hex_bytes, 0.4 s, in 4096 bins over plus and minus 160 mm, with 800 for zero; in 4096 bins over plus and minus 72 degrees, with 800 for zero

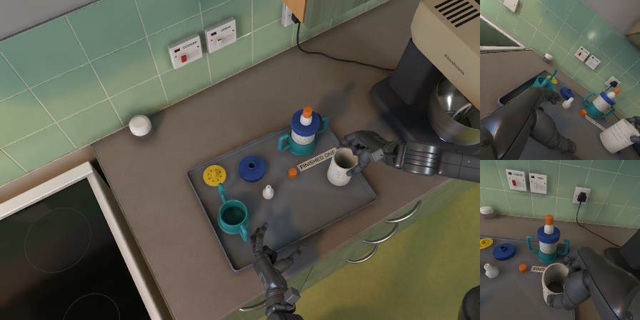R 247 1026 507, -46 88 -9, -19 0 98, 40, tips 14 8 125, 15 82 125, 6 44 69, -10 40 61, -21 40 55. L 73 1062 305, 48 31 82, 87 0 -50, 88, tips 15 5 125, 23 -98 126, 6 -98 125, -10 -40 66, -21 -39 60. Base. Camera 1137, -3 90 44, 100 3 0

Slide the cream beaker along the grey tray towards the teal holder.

ACD5E296A85B803754BEC8008008008008008008008017CA8018057E17F68067E480080080080080080016F800800800800800800800800800800800800800800800800800800
